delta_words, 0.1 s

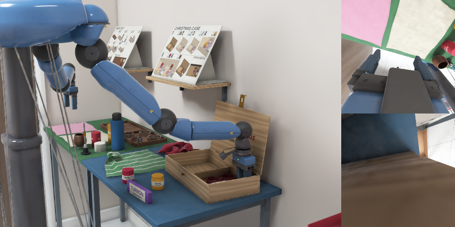R 293 629 1538, 6 100 3, 41 0 -91, 34. L -606 469 2380, 0 100 0, 62 0 -79, 94. Base. Camera 662, 0 21 98, 100 1 0

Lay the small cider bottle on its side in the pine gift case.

R left 1 up 17 near 1 tipaway 0 open 5 L left 32 up 15 away 9 tipaway 0 B500500500
